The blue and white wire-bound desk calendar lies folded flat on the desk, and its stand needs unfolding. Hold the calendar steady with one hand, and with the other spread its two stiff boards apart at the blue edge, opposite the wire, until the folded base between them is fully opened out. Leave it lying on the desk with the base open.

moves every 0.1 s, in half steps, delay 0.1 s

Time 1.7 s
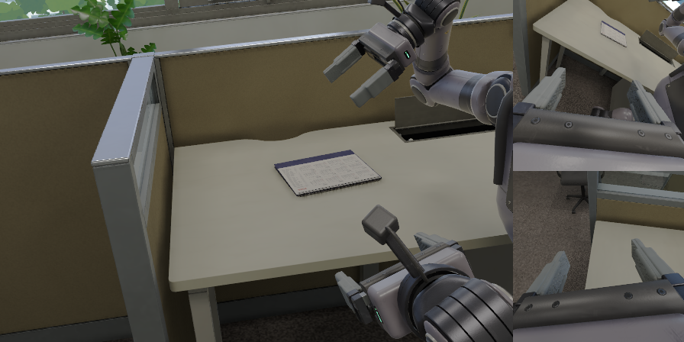C524 R532567482419557484468481593094e593587539 L531591381489537592593470523094e578626310

hold
R499502506497502500500 L500504507500500497500
R500506513494504499500 L502512516502498493495
R498516527489510498500 L502526533508496487500
R498524544485518496500 L502538553512492479495
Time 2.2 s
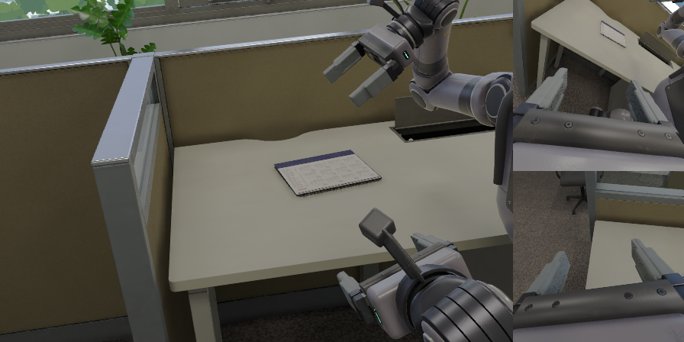C524 R532568484419557484470484594094e593589539 L531593383489536593591467524089e579627311

R498528557479522496500 L505550569514490472500
R497532562476524495500e515574476 L506556578516490468496
R498536567474526495500e537566480 L506560581516490465500
R497538570474526495500e550554483 L506560581515490466495
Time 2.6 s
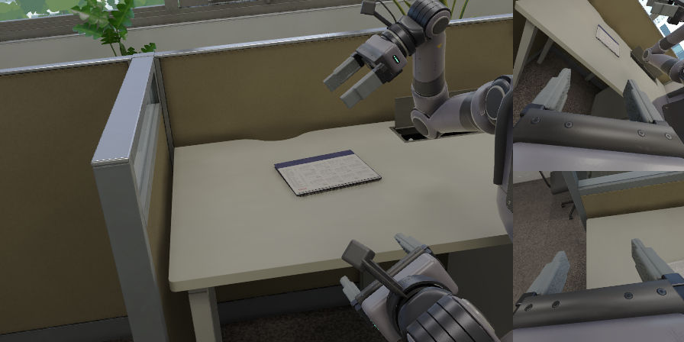C524 R531575497419557488487503599094e596608533 L532605400490527596578443525080e586637321

R496536568474526495500e554542485 L507558580516490468500
R496534568475528496500e551534484 L506558578516490468496
R499534568475528496500e538534481 L506560578516490468500
R498536567474526495500 L505560579515490466495
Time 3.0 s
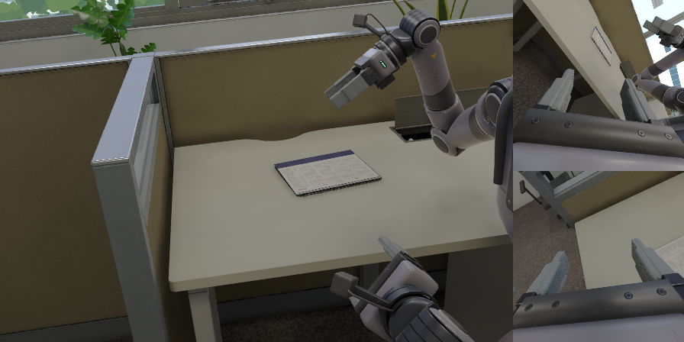C524 R531582510418557492505520598094e604614531 L533615415488519597563425522071e592643330

R496536565475524494500 L505558579515490466500e542520563
R498536567476526495500 L506558578516490468495
R498534567475526496500 L506558578516488468500e533510548
R498536567474526495500 L505560579516488468500e514504522
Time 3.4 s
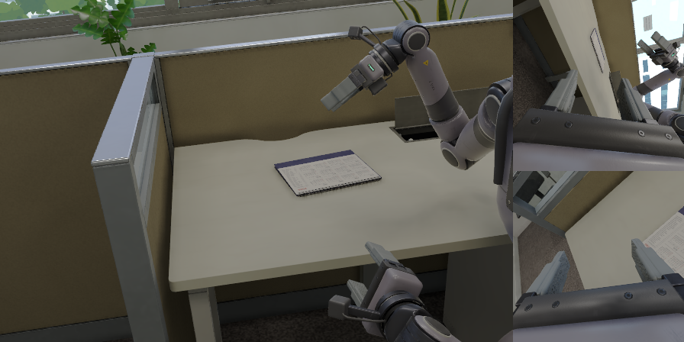C524 R531591526419559496525540588094e609622525 L535629434484510598538409515061e602647346

R497526550480520497500 L503544558512492476500e495498496
R500512523492510499500 L500520523504496489500e480496477
L498504501500498497496e475494466
R499508516493506498500 L500514517504498492500e488496491
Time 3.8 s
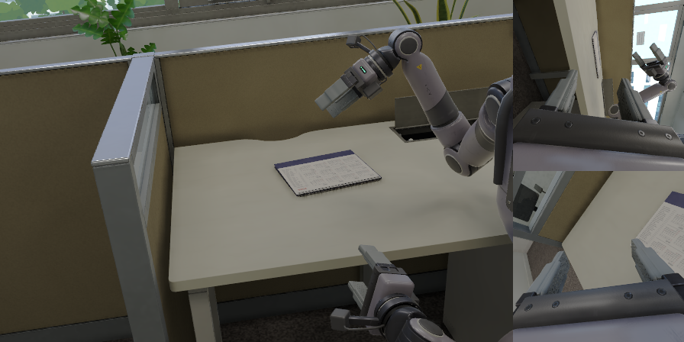C524 R530594533420560498533547581094e610624524 L535635442481507598527404512057e601647344

R498522541485516496500 L503536550512494479500e506500531
R499526546483518498500 L502538553510494477500e498498527
R500514523 L500520527504496489500e478494491
Le464488465
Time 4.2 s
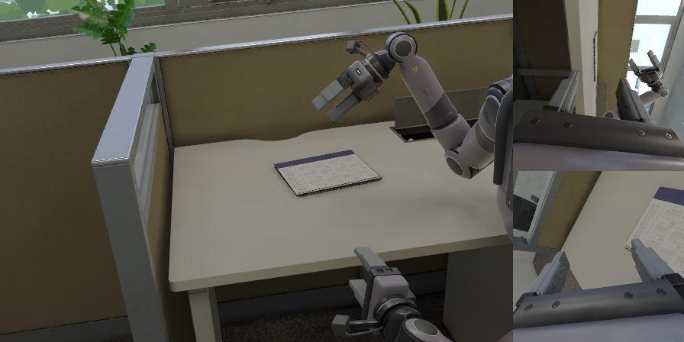C524 R530598540421561500541554573094e610625523 L536641450479503598515401506057e599646347

Le461484462
R500506513496504498500 L500510510502498496496e476488485
R499520538485514496500 L502530536508494484500e503502530
R497534560476522495500 L504538552510494477495
